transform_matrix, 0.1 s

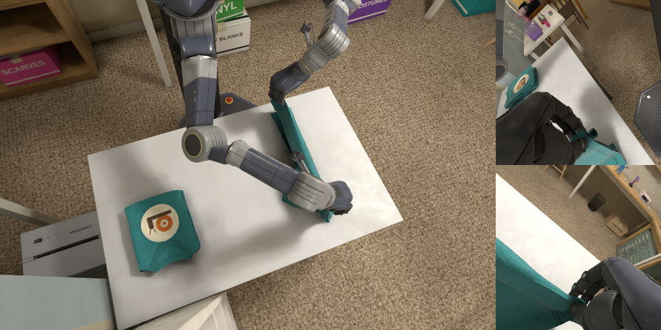R 591 -357 127, 4 -5 -100, 66 75 -1, 0, tips 15 44 122, 23 56 125, 4 56 125, -12 51 121, -28 53 109. L 310 -104 130, 1 1 -100, 67 75 1, 0, tips 15 -43 122, 20 -58 125, 4 -57 124, -13 -53 122, -27 -55 109. Base. Camera 478 -675 922, -16 35 -92, 87 50 4
right matrix: -0.751 0.659 0.042 0.591 0.657 0.752 -0.049 -0.357 -0.064 -0.009 -0.998 0.127; gripper: 0.000; thumb: 0.015 0.044 0.122; index: 0.023 0.056 0.125; middle: 0.004 0.056 0.125; ring: -0.012 0.051 0.121; little: -0.028 0.053 0.109
left matrix: -0.746 0.666 0.006 0.310 0.666 0.746 0.006 -0.104 0.000 0.008 -1.000 0.130; gripper: 0.000; thumb: 0.015 -0.043 0.122; index: 0.020 -0.058 0.125; middle: 0.004 -0.057 0.124; ring: -0.013 -0.053 0.122; little: -0.027 -0.055 0.109
base: 0.000 0.000 0.000

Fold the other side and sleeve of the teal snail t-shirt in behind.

right matrix: -0.744 0.666 0.050 0.601 0.664 0.746 -0.049 -0.346 -0.070 -0.003 -0.998 0.139; thumb: 0.019 0.068 0.109; index: 0.020 0.040 0.118; middle: 0.004 0.048 0.121; ring: -0.013 0.052 0.121
left matrix: -0.747 0.665 0.005 0.321 0.665 0.746 0.008 -0.092 0.002 0.009 -1.000 0.141; thumb: 0.019 -0.069 0.109; index: 0.020 -0.041 0.118; middle: 0.004 -0.051 0.121
